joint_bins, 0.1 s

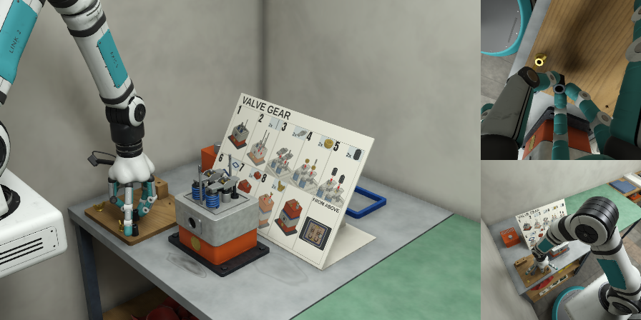R joints -24 34 121 0 24 47, 456 181 54, 0 0 -100, 92 -38 0, 13, tips 0 -15 147, 106 -34 135, 7 11 147, -9 12 147, -103 -33 138. Torso joints 744. Base. Camera -161 -920 755, 59 69 -42, 75 -66 -1

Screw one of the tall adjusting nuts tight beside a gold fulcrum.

128 112 133 127 135 130 0 128 128 128 127 128 129 128 128 128 128 128 128 129 129 129 128 128 128 128
